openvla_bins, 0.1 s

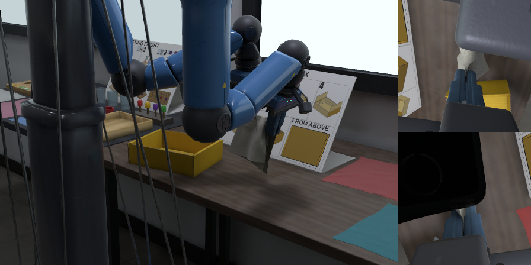R 193 -9 1380, -13 77 62, 77 -32 55, 6. L 138 -57 1431, 7 91 42, -78 31 -55, 2. Base. Camera 553, 1 -96 -29

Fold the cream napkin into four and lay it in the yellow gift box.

126 130 130 134 135 135 14 129 127 130 134 135 135 11 128 128 128
